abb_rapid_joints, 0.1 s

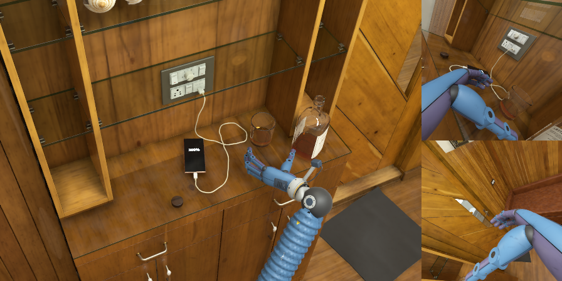R joints 113 43 -56 122 -111 90 -29, 573 -56 555, 51 81 -30, 76 -59 -27, 116, tips 15 -27 139, 23 111 142, 6 111 142, -11 111 137. L joints 14 23 4 130 -40 -90 121, 637 537 69, 90 36 -24, 37 -93 0, 116, tips 15 25 139, 23 -110 142, 6 -110 142, -11 -110 138. Torso joints 347. Camera -402 411 1331, 62 19 -76, 34 -94 3
T_ROB_R: MoveAbsJ [112.8,43.1,-56.0,122.2,-110.5,90.1,-29.0], vmax, fine, tool0;
T_ROB_R: g_MoveTo 116.2;
T_ROB_R: Set_thumb [15.0,-27.0,138.7];
T_ROB_R: Set_index [23.0,110.7,142.2];
T_ROB_R: Set_middle [6.1,110.9,142.1];
T_ROB_R: Set_ring [-10.6,111.5,137.5];
T_ROB_L: MoveAbsJ [14.0,22.9,4.0,130.5,-39.6,-90.3,121.2], vmax, fine, tool0;
T_ROB_L: g_MoveTo 116.2;
T_ROB_L: Set_thumb [15.1,25.2,139.4];
T_ROB_L: Set_index [22.7,-109.6,142.1];
T_ROB_L: Set_middle [5.7,-109.6,142.4];
T_ROB_L: Set_ring [-10.9,-110.2,137.6];
Set_torso [347.3];

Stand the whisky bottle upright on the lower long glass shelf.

T_ROB_L: MoveAbsJ [13.4,21.2,0.4,134.7,-44.6,-93.0,121.5], vmax, fine, tool0;
T_ROB_L: Set_thumb [15.1,27.1,138.4];
T_ROB_L: Set_index [22.7,-111.0,142.1];
T_ROB_L: Set_middle [5.7,-111.5,142.4];
T_ROB_L: Set_ring [-10.8,-112.0,137.6];
